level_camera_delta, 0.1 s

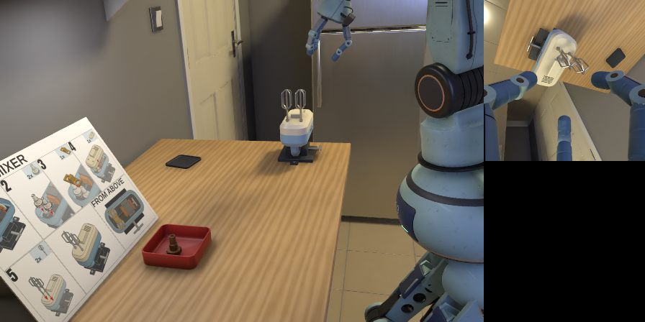R 205 211 1312, -35 93 11, -89 -37 26, 69, tips 0 -43 147, 37 22 146, -37 21 147. Base. Camera 550, -3 37 93, 100 7 0

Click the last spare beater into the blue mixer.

done
